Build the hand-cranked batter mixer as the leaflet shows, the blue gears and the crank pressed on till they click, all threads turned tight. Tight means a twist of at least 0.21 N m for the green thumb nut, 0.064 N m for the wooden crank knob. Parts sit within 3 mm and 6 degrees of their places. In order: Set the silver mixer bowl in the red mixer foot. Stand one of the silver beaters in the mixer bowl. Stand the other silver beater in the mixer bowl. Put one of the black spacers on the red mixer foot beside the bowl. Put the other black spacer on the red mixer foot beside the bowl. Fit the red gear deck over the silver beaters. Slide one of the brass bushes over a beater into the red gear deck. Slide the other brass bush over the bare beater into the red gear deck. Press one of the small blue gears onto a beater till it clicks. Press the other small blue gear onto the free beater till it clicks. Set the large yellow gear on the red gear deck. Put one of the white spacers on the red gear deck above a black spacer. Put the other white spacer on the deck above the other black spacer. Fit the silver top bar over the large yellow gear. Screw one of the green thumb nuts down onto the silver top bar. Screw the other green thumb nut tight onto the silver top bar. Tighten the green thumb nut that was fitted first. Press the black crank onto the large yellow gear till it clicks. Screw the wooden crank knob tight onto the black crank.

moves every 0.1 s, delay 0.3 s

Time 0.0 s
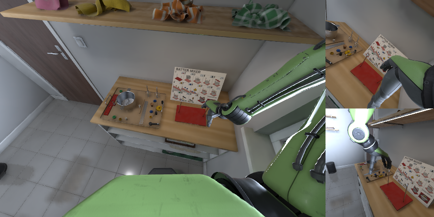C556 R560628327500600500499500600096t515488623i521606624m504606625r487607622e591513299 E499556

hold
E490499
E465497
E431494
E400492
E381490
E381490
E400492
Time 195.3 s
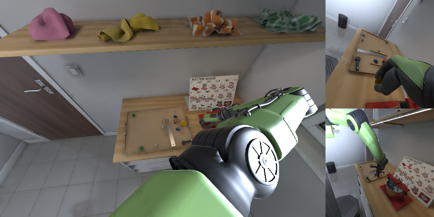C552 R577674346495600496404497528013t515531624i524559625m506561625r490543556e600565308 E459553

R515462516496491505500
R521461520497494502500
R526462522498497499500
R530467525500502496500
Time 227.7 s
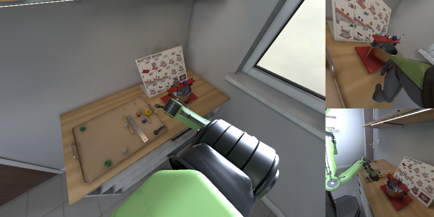C552 R519646354501600502542498591016t517525606i517569608m506544574r490540566e571617295 E459553

R499500500500500500500 B500500569
B500500560
B500500549
R501499499 B500500535
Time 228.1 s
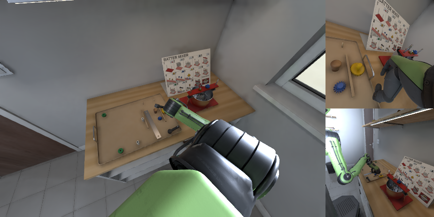C552 R519646354501600502542498591016t517525606i517569608m506544574r490540566e570617295 E459553

B500500519
R501500499
R501501500
R501500500
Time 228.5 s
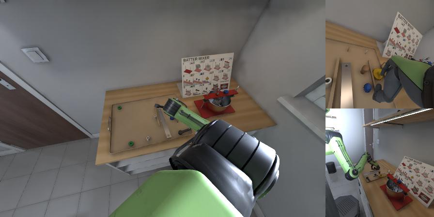C552 R519646354501600501542498591016t517525606i517569608m506544574r490540566e570618295 E459553

hold
hold
hold
R499508500500497500500
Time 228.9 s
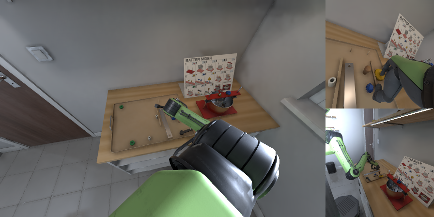C552 R519646354501600502542498591016t517525606i517569608m506544574r490540566e571617295 E459553

R499516500499495501500
R500519500
R500515500499498501500
R500508500
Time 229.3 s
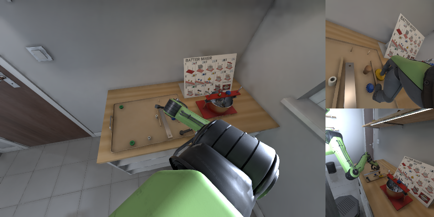C552 R519648354501600502540498592016t517525606i517569608m506544574r490540566e571617294 E459553

R500503499499500500500
hold
R500500500
hold
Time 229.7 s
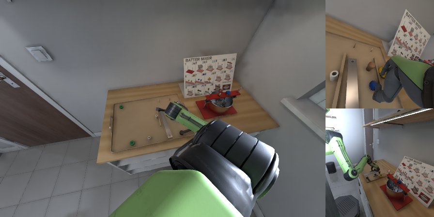C552 R519653354500600500538500593016t517525606i517569608m506544574r490540566e572618292 E459553

hold
hold
R500500501
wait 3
R501508500500496500500
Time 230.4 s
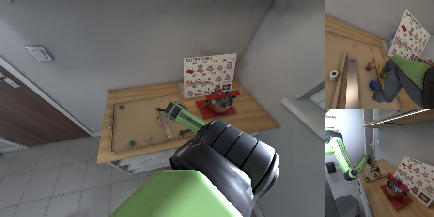C552 R519653354500600500538500592016t517525606i517569608m506544574r490540566e572618292 E459553

R502516500500493500500
R502520500500491500500
R501517500500491500500
R500514500500493500500
R500511500500495500500
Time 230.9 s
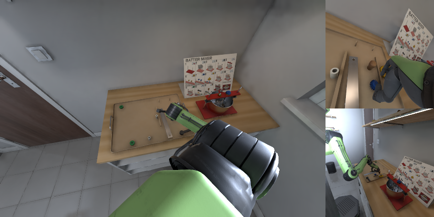C552 R519656354500600500534500594016t517525606i517569608m506544574r490540566e573618290 E459553

hold
hold
hold
Rt500505500i500495500
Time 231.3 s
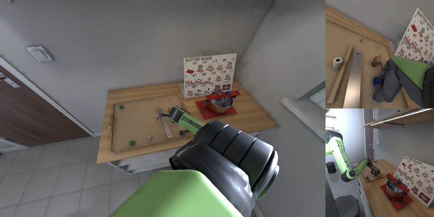C552 R520662354500600500524500597016t517525606i517569608m506544574r490540566e575617288 E459553

R500500500
Ri501495500
Rt500502500i501495500
Ri501495500
Rt500502500i500495500
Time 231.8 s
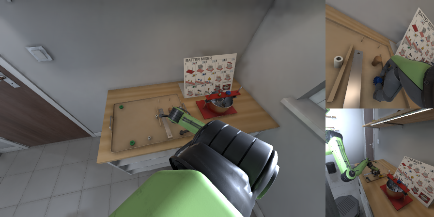C552 R520662354500600500523500597011t517528606i517565608m506544574r490540566e575617287 E459553

Rt500503500i500495500
Rt500504500i500495500
Rt500501499i500498498
Rt501505497i501494496m500500497r500500498
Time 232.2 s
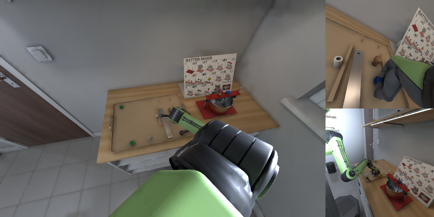C552 R520662354500600500523500597006t517531606i518560608m506544574r490540566e575617287 E459553

Rt501509495i502491494r500500497
Rm500500497
Rt501511495i502488494m500500497r500500497
Rt501507497i502491496m500500497r500500497
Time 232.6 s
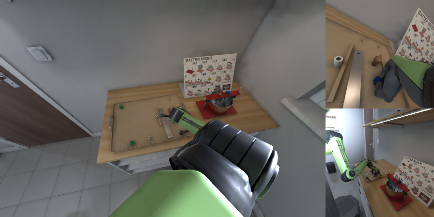C552 R520662354500600500523500597004t518532606i518558608m507544573r490540565e575617287 E459553

Rt500504498i501494497m500500497
Rt500506497i501493496m500500497r500500497
Ri501491496m500500497
R500499500t500504498i501494497m500500497r500501497
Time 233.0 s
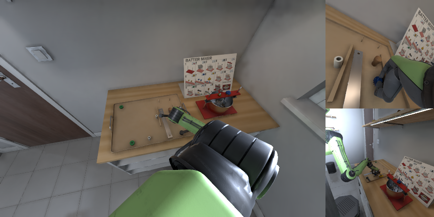C552 R520662354500600500523500597003t518533607i518559608m507544569r490541561e575617288 E459553

R500493500t500505497i501493496m500500497e501492499
R500485500i501494497r500501498e501484499
R500477500m500501498r500501498e501477500
R500472500t500504498r500501499e502475501
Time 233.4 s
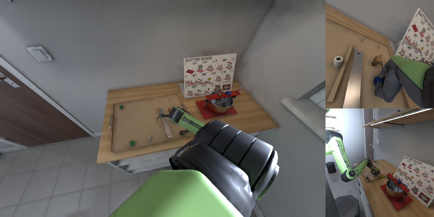C552 R520662354500600500523500597003t517533607i518559609m507544565r490541558e575617287 E459553

R500471500r500501499e502474502
R500473500e501475501
R500476500500499501500e501476500
R500476500e501476500
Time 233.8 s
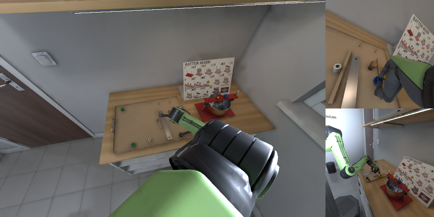C552 R520661354501600500523500597004t517533607i518559609m507545563r490542556e576618288 E459553

R500475500e500476501
R500476500e499477500
R500481501e499478499
R500488500e499484499
